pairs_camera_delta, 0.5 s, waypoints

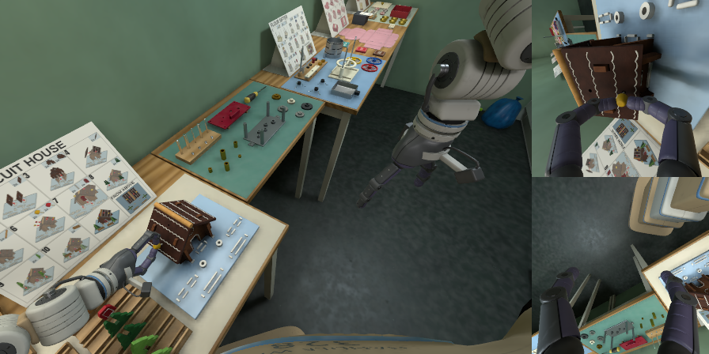R 247 27 455, 0 65 76, -93 28 -24, 123, tips 0 -70 146, 0 70 147. L -282 174 608, 26 -23 94, -32 90 30, 11, tips 0 16 130, 0 -12 130. Base. Camera 673, 0 -65 -76

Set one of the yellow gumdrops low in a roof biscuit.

R: position x=+0 y=+0 z=+0 rotation rx=+0.3 ry=-0.1 rz=+0.1 grip=-1 thumb thumb_x=+0 thumb_y=+0 thumb_z=+0 | L: position x=+4 y=-1 z=+8 grip=-11 thumb thumb_x=+0 thumb_y=-3 thumb_z=-2 index index_x=+0 index_y=+7 index_z=-4 | base forward=+0 left=+0 turn_left=+0.0
